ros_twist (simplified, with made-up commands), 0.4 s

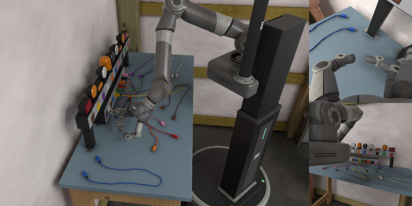R 199 661 912, 14 73 -67, 99 -10 10, 26, tips 0 -26 158, 30 125 157, 0 23 160, -30 125 157. Base. Camera -620 1118 1778, 63 -50 -60, -62 -78 0

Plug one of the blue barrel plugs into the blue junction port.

twist: {linear: {x: -0.049, y: 0.163, z: -0.006}, angular: {x: 0.06, y: -0.04, z: -1.10}}
gripper: {position: 0.025}
thumb: {thumb_x: 0.000, thumb_y: 0.000, thumb_z: 0.000}
index: {index_x: 0.000, index_y: 0.000, index_z: 0.000}
middle: {middle_x: 0.000, middle_y: 0.000, middle_z: 0.000}
ring: {ring_x: 0.000, ring_y: 0.000, ring_z: 0.000}
cmd_vel: {linear: {x: 0.000, y: 0.000}, angular: {z: 0.000}}
